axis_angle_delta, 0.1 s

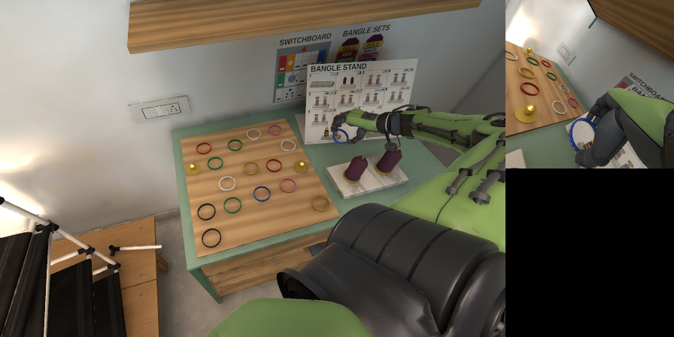R 388 -639 134, 35 -2 -94, 91 24 33, 53, tips 14 10 124, 21 79 125, 4 78 126, -12 73 122. Base. Head -37 53. Camera 109 -45 707, 48 -36 -80, -60 -80 0

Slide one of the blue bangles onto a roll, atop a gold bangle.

position: -3.7 -3.2 2.0; rotation: 0.17 0.95 0.26 5.8; gripper: 3.9; thumb: 0.0 0.8 -0.1; index: 0.0 -0.5 -0.1; middle: 0.0 -0.2 -0.1; ring: 0.0 0.1 0.0
base: 0.0 0.0 0.0
